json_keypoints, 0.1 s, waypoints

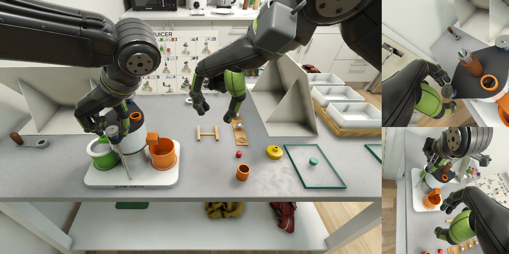R 386 -46 1129, 0 -1 -100, 57 82 0, 35, tips 15 22 125, 24 72 126, 7 72 125, -10 40 66, -22 39 60. L 430 182 1043, 0 0 -100, -17 -99 0, 40, tips 15 -19 125, 24 -74 125, 6 -74 125, -10 -40 66, -21 -39 59. Base. Head 0 41. Camera 106 -1 1337, 75 0 -66, 0 -100 0
{"right": {"points": [385.5, -45.2, 1248.9, 370.2, -68.5, 1129.0, 401.3, -23.6, 1128.8], "thumb": [14.9, 22.0, 124.7], "index": [23.7, 71.6, 125.6], "middle": [6.8, 71.6, 125.0], "ring": [-10.0, 40.4, 66.0], "little": [-21.6, 39.1, 59.6]}, "left": {"points": [430.7, 182.4, 1162.6, 425.3, 152.9, 1042.7, 435.5, 211.7, 1042.6], "thumb": [14.9, -19.2, 124.6], "index": [24.1, -73.7, 125.4], "middle": [6.2, -74.0, 125.5], "ring": [-9.7, -39.9, 66.0], "little": [-21.3, -39.2, 59.3]}, "base": [0.0, 0.0, 0.000], "head": [0.000, 0.722]}

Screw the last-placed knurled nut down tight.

{"right": {"points": [386.7, -44.1, 1248.0, 370.9, -68.1, 1128.1, 402.8, -22.1, 1127.8], "thumb": [15.0, 22.1, 124.7], "index": [23.7, 72.0, 125.7], "middle": [6.8, 71.2, 125.2], "ring": [-10.1, 39.6, 65.4], "little": [-21.7, 40.2, 58.2]}, "left": {"points": [432.0, 182.7, 1162.7, 440.3, 153.7, 1042.8, 422.9, 211.3, 1042.7], "thumb": [15.2, -19.0, 124.6], "index": [24.2, -73.1, 125.4], "middle": [6.1, -73.9, 125.5], "ring": [-9.8, -39.9, 65.8], "little": [-21.1, -39.2, 59.3]}, "base": [0.0, 0.7, 0.000], "head": [-0.017, 0.735]}
